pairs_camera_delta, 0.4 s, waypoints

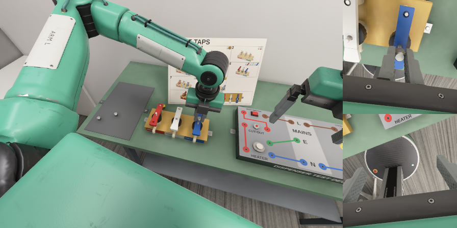R 286 27 306, 0 61 79, 90 34 -26, 110. L 104 14 531, 0 61 79, 97 19 -14, 15. Base. Head 25 52. Camera 547, 0 -61 -79

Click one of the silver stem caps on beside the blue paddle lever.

R: rotation rx=+0.0 ry=+0.0 rz=+0.0 | L: position x=-1 y=+2 z=+3 grip=-7 | base forward=+0 left=+0 turn_left=+0.0
